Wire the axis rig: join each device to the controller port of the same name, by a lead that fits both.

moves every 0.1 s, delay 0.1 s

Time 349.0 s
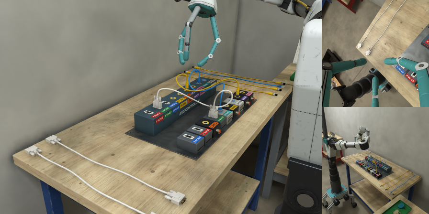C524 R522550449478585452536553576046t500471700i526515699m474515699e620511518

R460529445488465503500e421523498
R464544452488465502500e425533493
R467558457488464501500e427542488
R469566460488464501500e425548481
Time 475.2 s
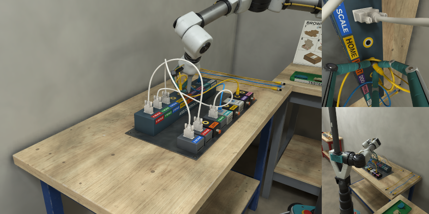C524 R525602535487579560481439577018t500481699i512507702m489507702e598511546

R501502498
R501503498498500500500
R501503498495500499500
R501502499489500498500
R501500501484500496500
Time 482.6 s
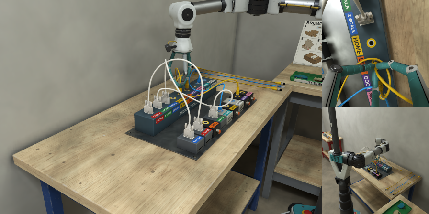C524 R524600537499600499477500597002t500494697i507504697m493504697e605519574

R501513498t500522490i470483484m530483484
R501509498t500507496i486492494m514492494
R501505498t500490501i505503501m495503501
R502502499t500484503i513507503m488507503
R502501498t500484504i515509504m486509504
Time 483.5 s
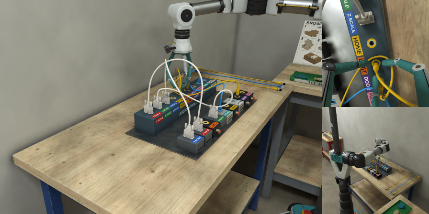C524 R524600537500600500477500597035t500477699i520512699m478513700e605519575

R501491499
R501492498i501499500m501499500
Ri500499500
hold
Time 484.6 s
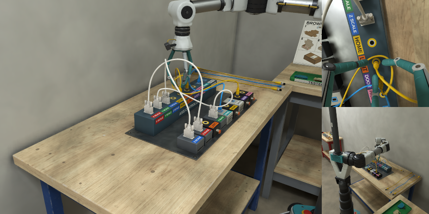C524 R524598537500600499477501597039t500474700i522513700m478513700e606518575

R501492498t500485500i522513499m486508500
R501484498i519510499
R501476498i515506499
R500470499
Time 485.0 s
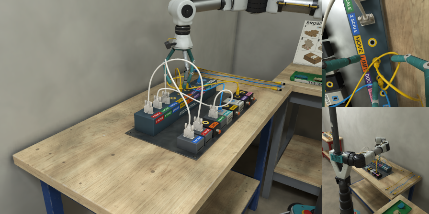C524 R525596537500600500477500597080t500455700i541526699m461522700e606517575

R500468499500500500500i508502500
R500468499i507500500
R499469498
R499469498499500500500i508499501
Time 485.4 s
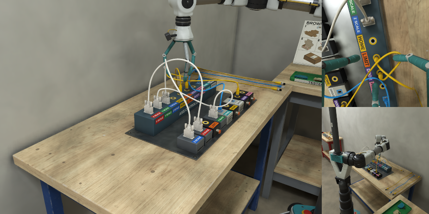C524 R525588537500600499478501598082t500454700i542527698m460523700e606513575

R499468497i509499501
R499468497
R498467497499499501500i515501501
R497465497i519502500
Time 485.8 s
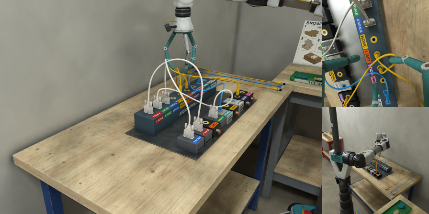C524 R526580537502600498479502598075t500454700i533523699m460523700e606509574

R497463496499498502500i524502500e502483495
R496460496499498503500i529502500
R497456495i530502499
R495449494i534501498
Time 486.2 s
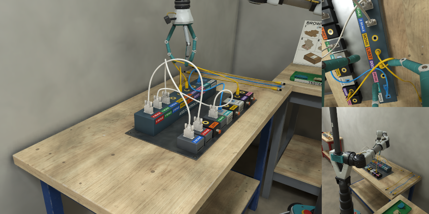C524 R526573538505600497479504598072t500454700i526524700m460523700e606506573

R494439493i539501497
R493434491500498507500i543500497
R501449495i502501499
R501474500i482499502
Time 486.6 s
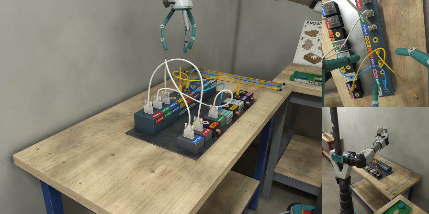C524 R524557537502600496478505597093t500454700i562524698m460523700e606499569

Ri479499502
hold
hold
hold
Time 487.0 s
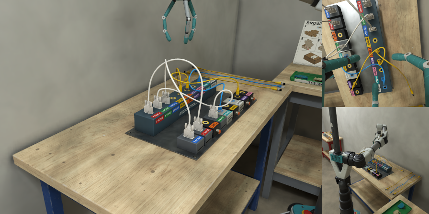C524 R524551537501600496477504597081t500454700i542524700m460523700e607496568

hold
B500502499
B503506495
B509514487
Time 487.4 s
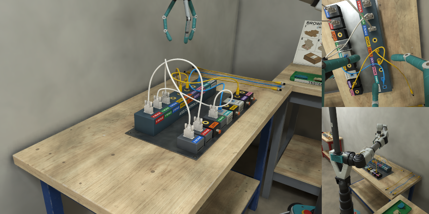C524 R524551537501600496477504597080t500454700i541523700m460523700e607496568

B516524477
B522535467
R500499493 B528543459
B532549453
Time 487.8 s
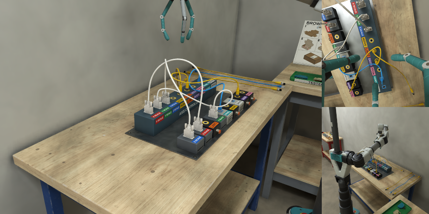C524 R521551541500600496483504599080t500454700i541523700m460523700e605496564

B536552449
B538555446
B539555445
B537554446
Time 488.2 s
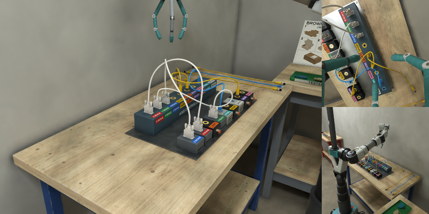C524 R512551544500600497498503600080t500454700i541523700m460523700e599496558

B535551449
B532547454
B528540460
B522532468
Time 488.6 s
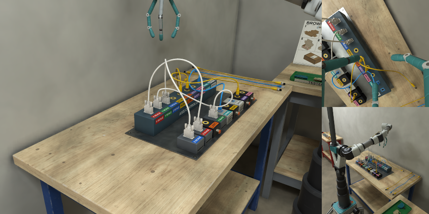C524 R504551552499600496513504599080t500454700i541523700m460523700e593496553

B515523477
B508513487
hold
hold
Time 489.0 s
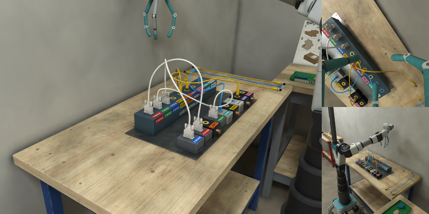C524 R500551556500600497520503598080t500454700i541523700m460523700e590496552

hold
hold
hold
hold
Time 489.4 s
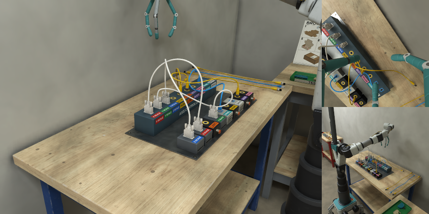C524 R502551558499600496520504598080t500454700i541523700m460523700e590496552

hold
hold
hold
hold
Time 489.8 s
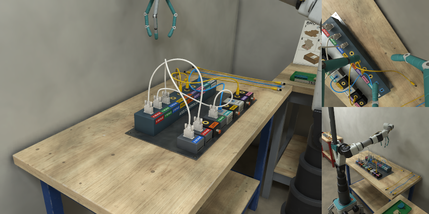C524 R501551557499600496520504598080t500454700i541523700m460523700e589496551

R502501502499504500500t500502500i498499500m502499500
R504505506498509501500t500508500i493496500m507496500
R508511513495518502500t500512500i489494500m511494500
R511515519493525503500t500512500i489494500m511494500
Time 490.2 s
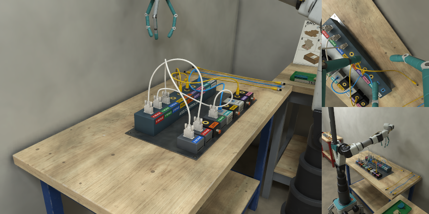C524 R502552558499600495525505597069t500460700i536521700m464521700e590496552

R514519525492531504500t500512500i489494500m511494500
R515521527492534504500t500513500i489494500m511494500
R516522528492536505500t500511500i489494500m510494500
R516522528492537506500t500510497i487492496m513492496
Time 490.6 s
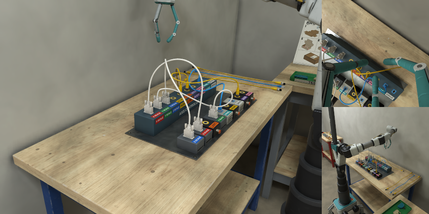C524 R505558566492599489554514583036t500477700i522513700m479512700e597501559

R517522527492537508500t500502500i498499500m502499500
R517522526493537509500i500500501m499500501
R517522526494537509500
R518522526495537509500
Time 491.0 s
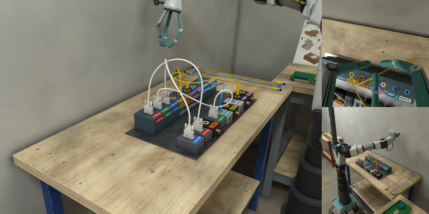C524 R509565575479597486580525554025t500481700i516510700m484509700e610507569

R518523525496536509500
R518523525497536510500e548512517
R518523524498536510500e547510514
R517523523499537511500e544506511
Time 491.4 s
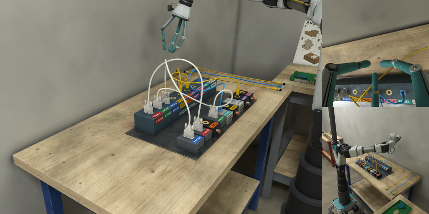C524 R514572584465594493592535518025t500481700i516509700m483509700e626511575

R517522522500537511500e541507509
R516522522501537511500e534504506
R516522521502536510500e529503504
R516523521503536510500
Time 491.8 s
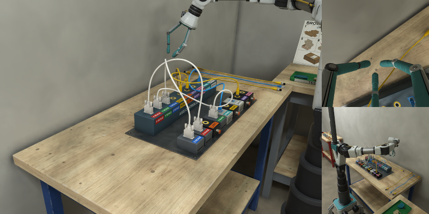C524 R518580592455589510587546482025t500481700i516509700m483509700e639512579

R515523521504537509500
R515523521505537509500
R514523521506537509500
R513523520507537508500
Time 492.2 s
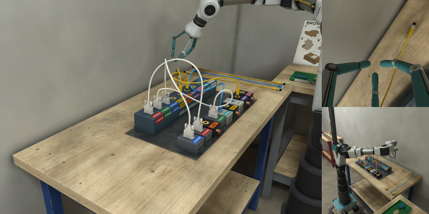C524 R523587601455583531569555453025t500481700i516509700m483509700e644512579

R513523520508537507500
R512523521508537507500
R511523521509537506500
R510524521510537506500
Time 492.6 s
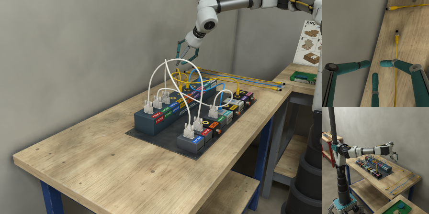C524 R528595609465577554542564436025t500481700i516509700m483509700e640513579

R507526517510538504500e447512489
R505529514511538503500
R501531510511537502500
R499535507511537501500
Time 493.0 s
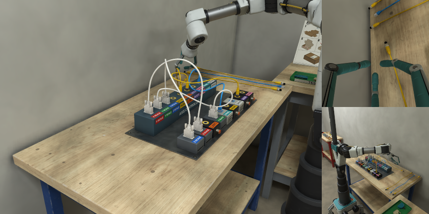C524 R531603617487569571512572432025t500481700i516509700m483509700e625516576

R498535506511536500500
R498535505510534499500
R498529503509528499500
R499521501507521499500
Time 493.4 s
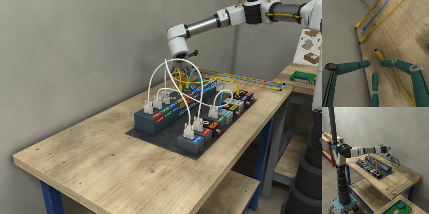C524 R533614620516561577488579440025t500481700i516509700m483509700e604527567

R500511500504513499500
hold
R501501499
hold
